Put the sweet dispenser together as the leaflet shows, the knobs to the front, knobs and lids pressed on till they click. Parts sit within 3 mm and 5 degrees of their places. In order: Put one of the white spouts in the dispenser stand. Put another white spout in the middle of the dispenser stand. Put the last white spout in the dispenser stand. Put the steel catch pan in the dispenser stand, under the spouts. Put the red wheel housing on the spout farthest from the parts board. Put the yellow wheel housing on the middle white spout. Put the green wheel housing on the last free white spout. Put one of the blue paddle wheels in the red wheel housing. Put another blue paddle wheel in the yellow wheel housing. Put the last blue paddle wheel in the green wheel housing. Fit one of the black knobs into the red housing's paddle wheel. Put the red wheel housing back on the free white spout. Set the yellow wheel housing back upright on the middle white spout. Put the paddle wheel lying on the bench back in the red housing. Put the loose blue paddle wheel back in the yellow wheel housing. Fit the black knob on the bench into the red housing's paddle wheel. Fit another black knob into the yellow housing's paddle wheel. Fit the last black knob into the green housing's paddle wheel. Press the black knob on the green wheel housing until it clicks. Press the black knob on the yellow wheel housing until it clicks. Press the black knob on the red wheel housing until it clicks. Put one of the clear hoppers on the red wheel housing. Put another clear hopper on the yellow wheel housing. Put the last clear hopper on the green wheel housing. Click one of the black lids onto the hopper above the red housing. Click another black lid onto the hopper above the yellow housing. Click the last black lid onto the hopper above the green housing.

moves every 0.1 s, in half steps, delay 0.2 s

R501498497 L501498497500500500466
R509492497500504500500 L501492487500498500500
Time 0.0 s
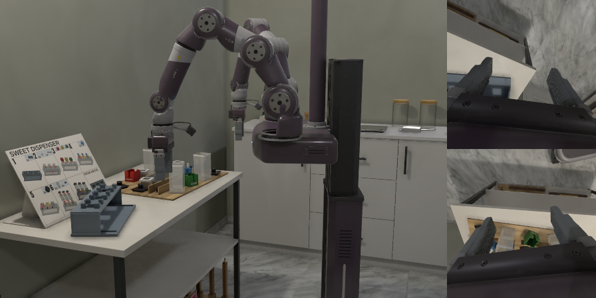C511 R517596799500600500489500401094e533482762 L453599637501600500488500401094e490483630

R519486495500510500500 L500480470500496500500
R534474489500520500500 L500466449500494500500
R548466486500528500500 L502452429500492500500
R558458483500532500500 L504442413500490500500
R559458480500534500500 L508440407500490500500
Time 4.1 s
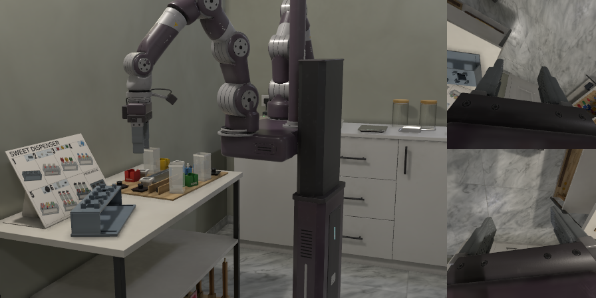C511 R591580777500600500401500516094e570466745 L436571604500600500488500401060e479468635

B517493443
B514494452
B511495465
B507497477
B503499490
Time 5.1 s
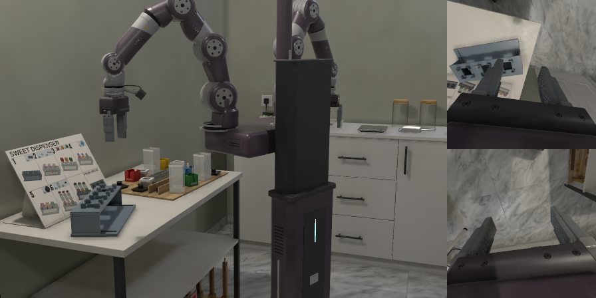C511 R607580773500600500408500539094e578466747 L416570641500600500465500407060e466468659

E507504
E529518
E561538
E590556
E603564
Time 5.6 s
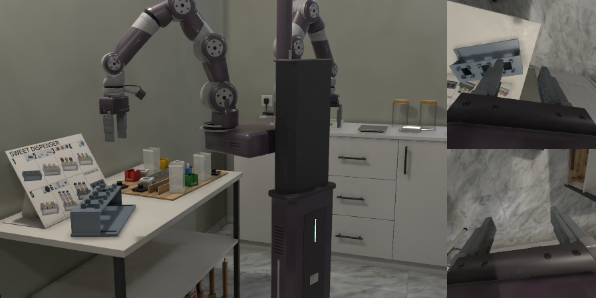C511 R607580773500600500408500539094e578466747 L416570641500600500465500406060e466468659

E594558
E565540
hold
hold
hold
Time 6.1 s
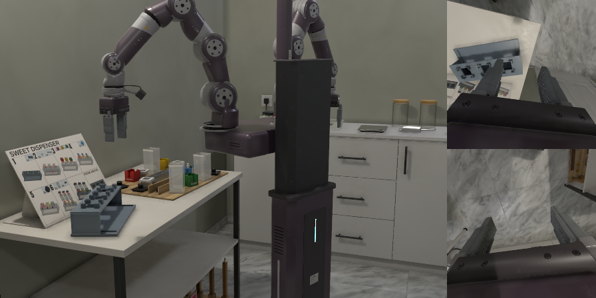C511 R607580773500600500408500539094e578466747 L416570641500600500465500406060e466468659

hold
hold
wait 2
B501499494
B504496483
B507492470
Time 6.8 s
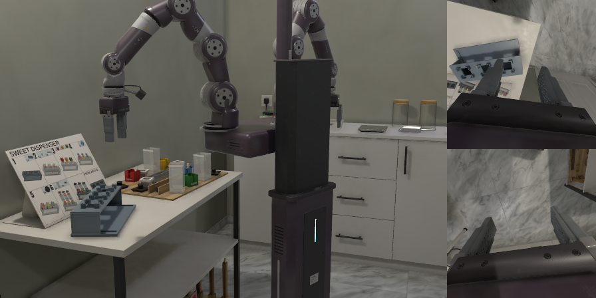C511 R608580773500600500408500540094e578466747 L415570642500600500464500407060e465468659

B510489457
B512487446
B515484436
B516482429
B517481424
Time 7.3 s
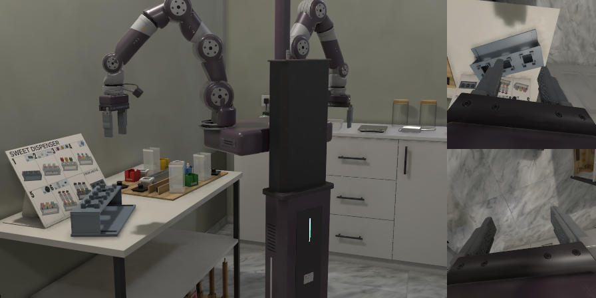C511 R621580769500600500416500554094e588466748 L410571671500600500449500414060e462468680

B517480423
B517481424
B516482429
B514484435
B512486445
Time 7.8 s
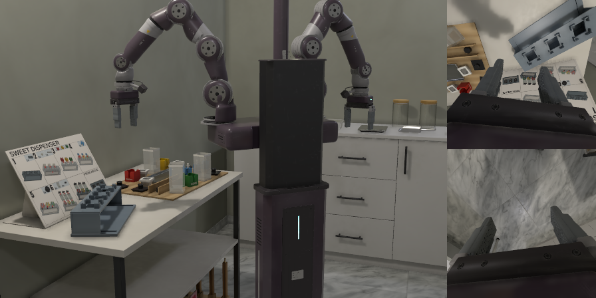C511 R641580757500600500434500575094e603466746 L412570721500600500428500431060e464468715

B510489456
B507492469
B504496483
B502500490
B502505481
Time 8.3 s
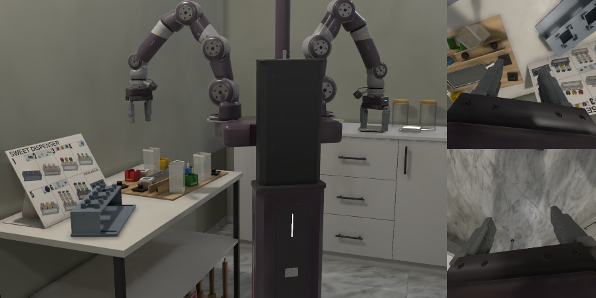C511 R651580749500600500445500584094e611466743 L418570746500600500418500442060e469468733

B504509463
B507512450
B507513445
B506512451
B504508466
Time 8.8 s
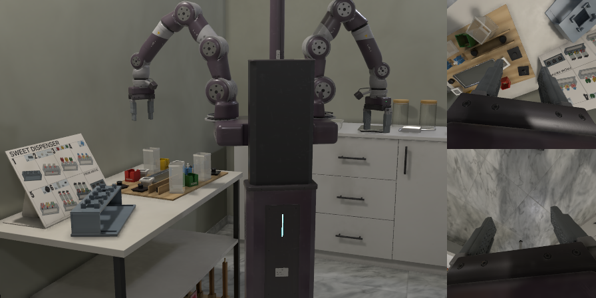C511 R649580736500600500457500590094e609466736 L418570765500600500411500454060e467468745

B502503485
hold
hold
hold
hold
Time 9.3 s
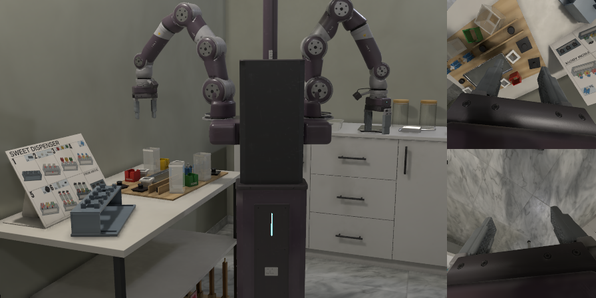C511 R648580731500600500463500593094e608466733 L419570774500600500409500459060e467468751

hold
E510500
E535500
E568500
E595500
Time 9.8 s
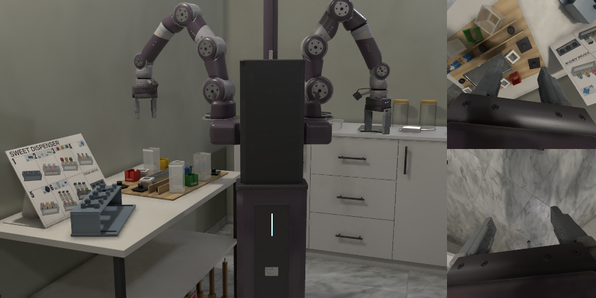C511 R647580731500600500463500593094e608466733 L419570774500600500409500459060e467468751

E604500
E591500
E561500
hold
hold
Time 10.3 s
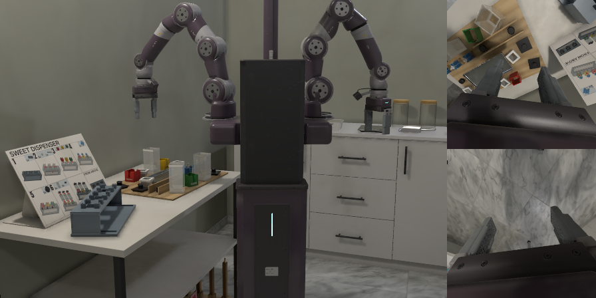C511 R647580731500600500463500593094e608466733 L419570774500600500409500459060e467468751

hold
hold
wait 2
L498506513500500500460
L498516527500502500460
L496538539500508500460
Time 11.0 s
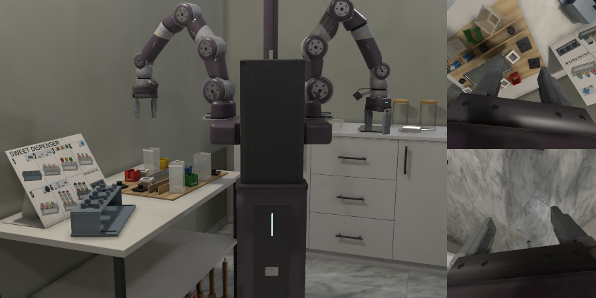C511 R648580731500600500463500593094e608466733 L419571774500600500409500459060e466468751

L493560548497516500486
L493574548496524501500
L493580545496530501500
L494576541497534500500
L494572535497536500500
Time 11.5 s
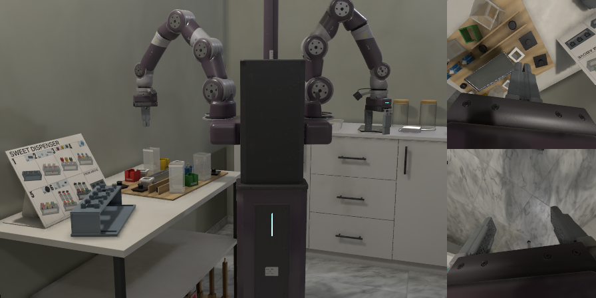C511 R647580731500600500463500593094e608466733 L417585785500600497404499472002e456477762

L496572531496536501500
L496572528496534501500
L496576525496534501500
L496580523497534503500
L496584520499532501500
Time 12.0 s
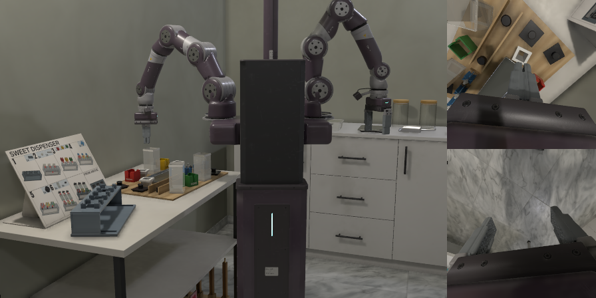C511 R648580731500600500463500593094e608466733 L416604793500600493400500503002e448492774

L497584514499528501500
L500570508499518501500
L501550504499510501500
L499526501
hold
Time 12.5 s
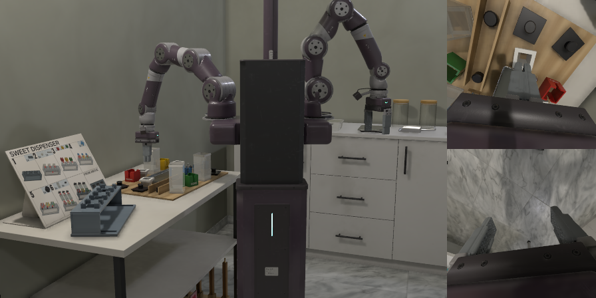C511 R647580731500600500463500593094e608466733 L416625797498599490403501525002e442507782

L501498499
hold
hold
hold
hold
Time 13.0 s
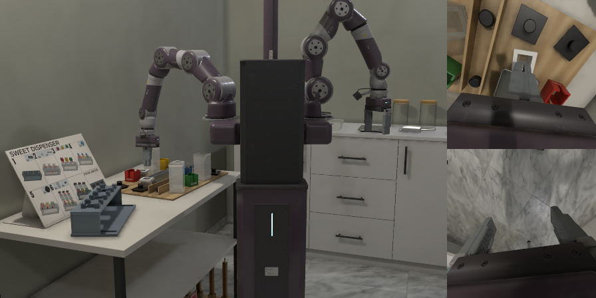C511 R647580731500600500463500593094e608466733 L415627797497599490403500526002e442508782

L501498499
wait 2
L498514504500498500500
L496530507500496500500
L496540507
L496540504501498501500
L499538501
L500532500
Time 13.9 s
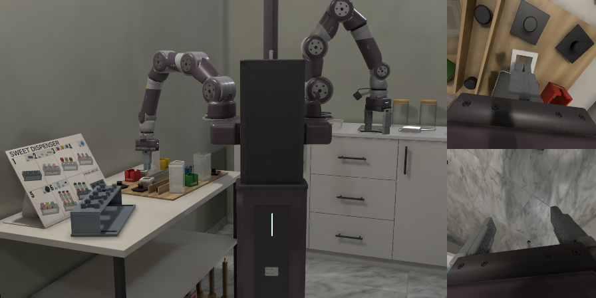C511 R647580731500600500463500593094e608466733 L415633798498599490403500524002e440515784

L501524499
L501514499
L501506499
L500500500500500500520
L500496500
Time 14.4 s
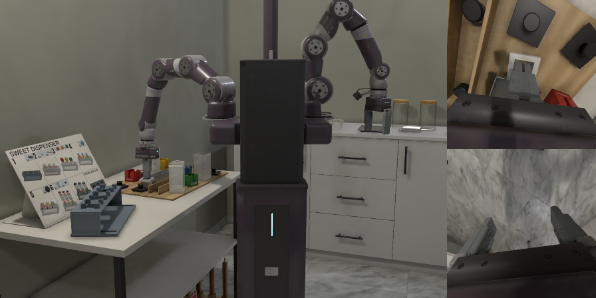C511 R647580731500600500463500593094e608466733 L414640799497599490403500524002e439520785

L501492501
L503494500
hold
hold
hold
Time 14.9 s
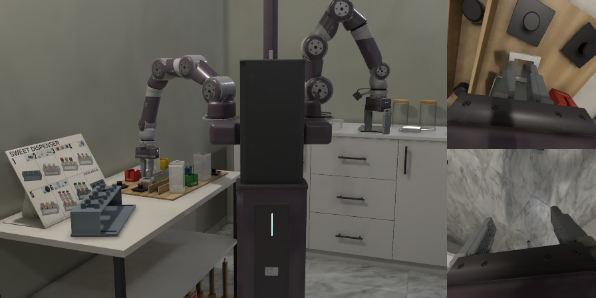C511 R647580731500600500463500593094e608466733 L415640799497599490403500524022e439520785

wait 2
L501498499500500500484
L501496499
L501484499
L501472501
L501460501
L501456499
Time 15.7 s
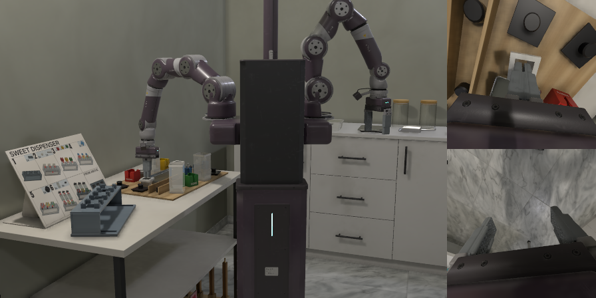C511 R647580731500600500463500593094e608466733 L415638799498599490403500524002e440517784

L500448497
L500446497
L501470499
L501498499
L500510500
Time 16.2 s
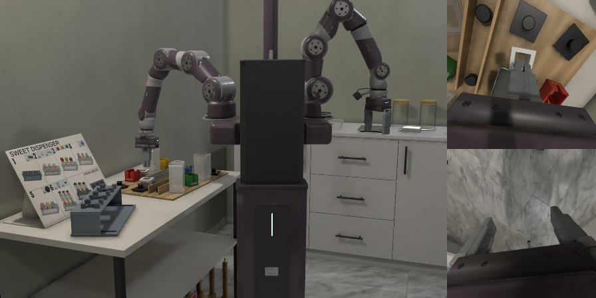C511 R647580731500600500463500593094e608466733 L414626799497600491403499524002e442508782

hold
hold
hold
L500516503
L498534504
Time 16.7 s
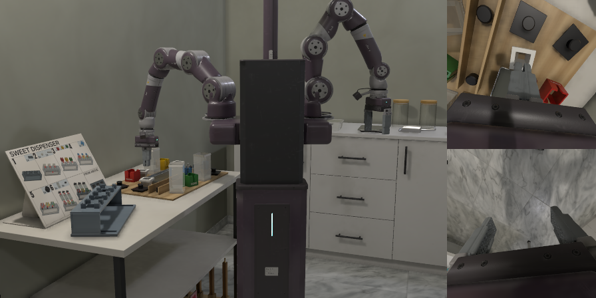C511 R647580731500600500463500593094e608466733 L414627799498599490403500524002e442509782

L498548504
L498550504
L499546501
L500538500
L501528499
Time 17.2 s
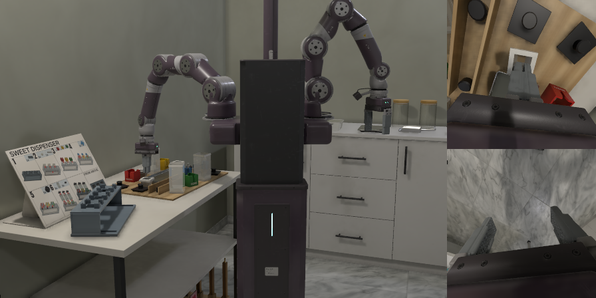C511 R647580731500600500463500593094e608466733 L414638800498599490403500524002e439519785

L501518499
L500508500
L500500500501500501519
L501496499
L501492499
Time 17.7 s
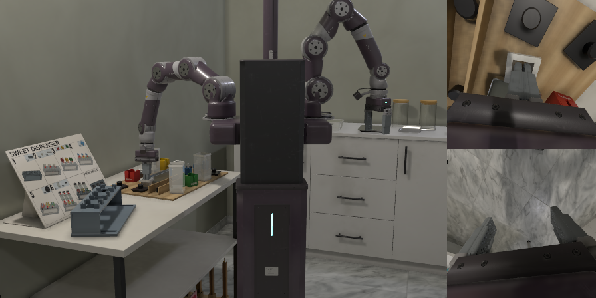C511 R647580731500600500463500593094e608466733 L414643800498599490403500524005e439523785

hold
hold
hold
hold
hold
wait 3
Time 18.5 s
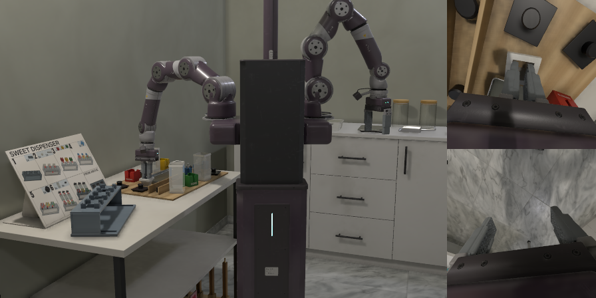C511 R647580731500600500463500593094e608466733 L414643800497600491403500524013e439523785

L501480499
L502460493
L497442473
L493432452500498500500
L488432432
L486436415500496500500
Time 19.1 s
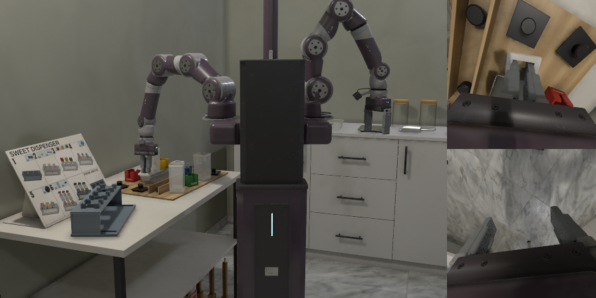C511 R647580731500600500463500593094e608466733 L413632795497600491403499523013e439512781

L485444405499496499500
L485452402499496499500
L484458400497494500500
L484460398497494500500
L483464396497496500500
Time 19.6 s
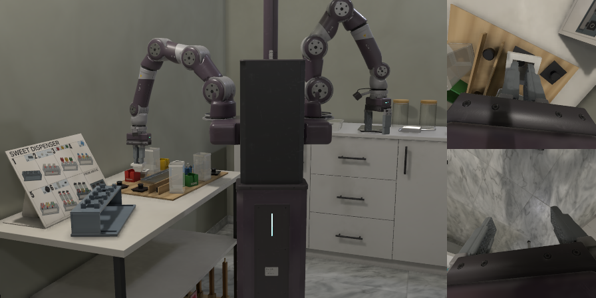C511 R647580731500600500463500593094e608466733 L409618771497600492402499520013e438498763

L484466395497496500500
L484470395497494500500
L483472396499494499500
L483474393499494499500
L483476393497494500500
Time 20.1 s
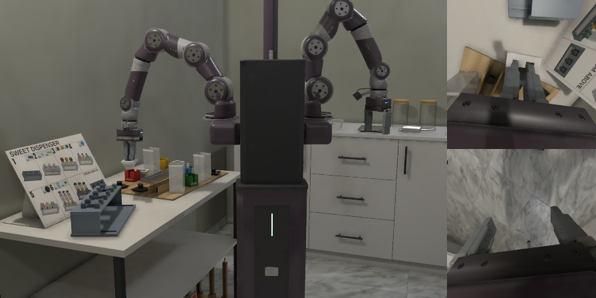C511 R647580731500600500463500593094e608466733 L404610744498600491401500515013e437491745

L483478393497494500500
L483482393497494500500
L481484392497494500500
L481486392499494501500
L483488390499494501500
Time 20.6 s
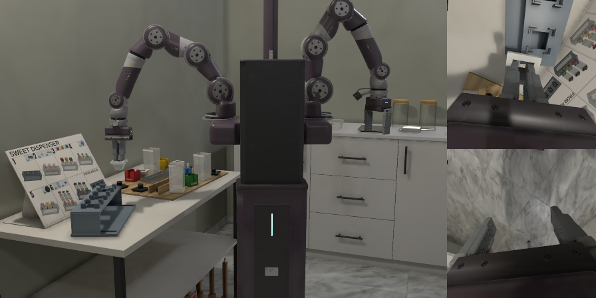C511 R647580731500600500463500593094e608466733 L400605716499600491401500510013e438489728

L484492392497494500500
L481494392497494500500
L484500392
L483506393497496500500
L484514395497496500500
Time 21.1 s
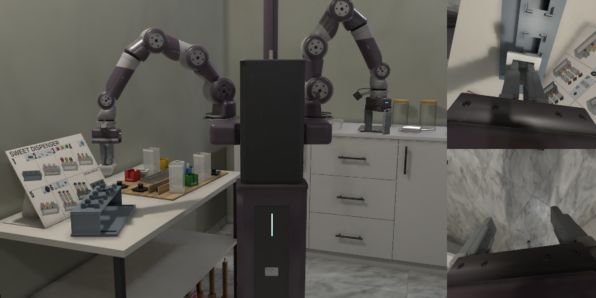C511 R647580731500600500463500593094e608466733 L395604688500600492400500505013e437494711

L485528402499496501500
L485540413499496501500
L489544442
L495542469
L500526489
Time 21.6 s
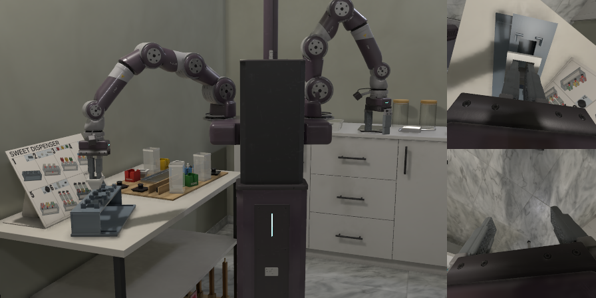C511 R647580731500600500463500593094e608466733 L391612665500600492400501502013e435508698

hold
L501498501
L501498501499500501500
hold
hold
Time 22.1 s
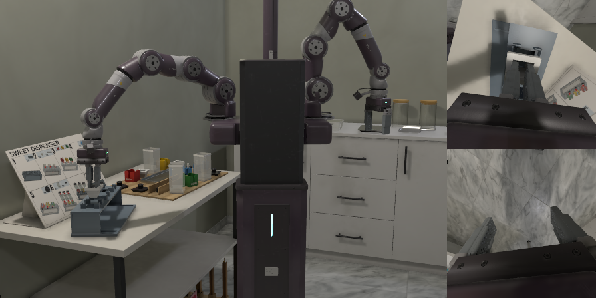C511 R647580731500600500463500593094e608466733 L390615663500600491400500502013e434511697

hold
hold
L500496503
L501496504
hold
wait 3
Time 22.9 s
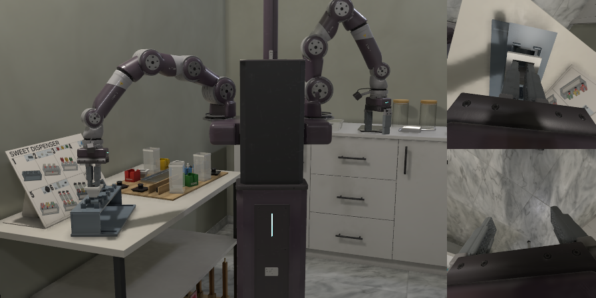C511 R647580731500600500463500593094e608466733 L390615663500600491400500502013e434511697

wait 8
L499512501
L494526503
L494536503503500500500
L494536503
L496530501
L499524501
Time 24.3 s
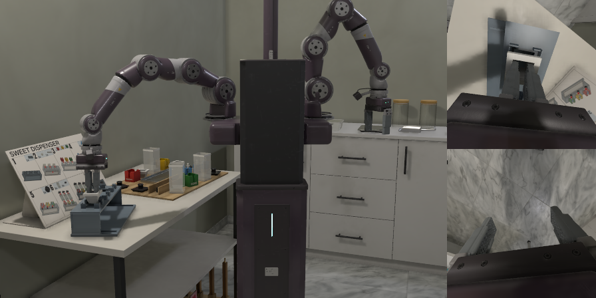C511 R647580731500600500463500593094e608466733 L389622663500600492400500502013e432518696

L501524501
L503526503
L501522501
L501518501
hold
